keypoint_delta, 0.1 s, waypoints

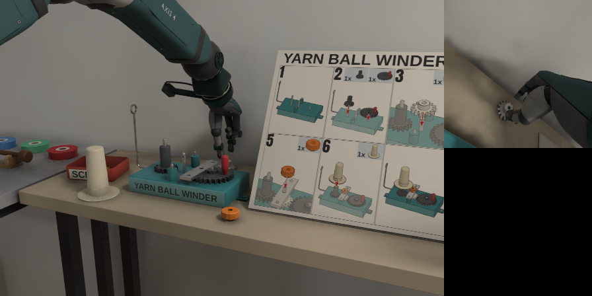R 5 273 957, 1 100 3, 47 -3 88, 18, tips 16 23 124, 15 70 126, 7 44 74. Base. Camera 1062, 0 27 96, 100 2 0

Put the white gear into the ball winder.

R501503499503500505499500497t500499500i500501500m500500500 B500500500
